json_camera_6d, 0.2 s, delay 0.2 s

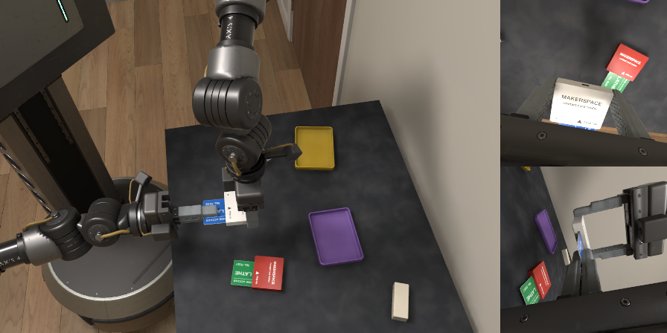R -75 89 951, 100 -9 1, -4 -58 -81, 0. L 1 74 949, 5 58 82, 8 81 -58, 69. Camera 955, -4 -58 -82
{"right": {"position": [-0.075, 0.089, 0.951], "rotation": [-0.081, -0.811, 0.579, -0.045, -0.578, -0.815], "gripper": 0.000}, "left": {"position": [0.001, 0.074, 0.949], "rotation": [0.995, -0.099, 0.005, 0.084, 0.811, -0.579], "gripper": 0.069}}

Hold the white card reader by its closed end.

{"right": {"position": [-0.075, 0.089, 0.951], "rotation": [-0.081, -0.811, 0.579, -0.045, -0.578, -0.815], "gripper": 0.019}, "left": {"position": [-0.002, 0.075, 0.948], "rotation": [0.996, -0.093, 0.014, 0.083, 0.811, -0.579], "gripper": 0.060}}
